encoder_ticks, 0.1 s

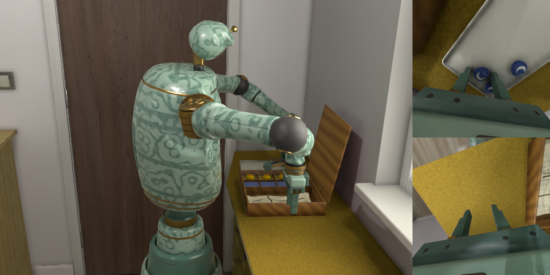R joints 109 50 -124 128 -122 77 -124, 369 -215 138, 0 1 -100, 0 100 1, 46. L joints 83 55 -109 82 -113 68 -142, 487 388 21, 0 1 -100, -47 88 0, 46. Torso joints 323. Base. Camera 55 -1457 808, 3 94 -33, 100 -3 0
3283,2619,642,3500,665,2925,636,46,2996,2673,803,2977,757,2827,438,46,323,0,0,2048

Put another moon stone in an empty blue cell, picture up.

3283,2619,642,3500,665,2925,636,46,2997,2674,803,2978,756,2828,438,16,323,0,0,2048
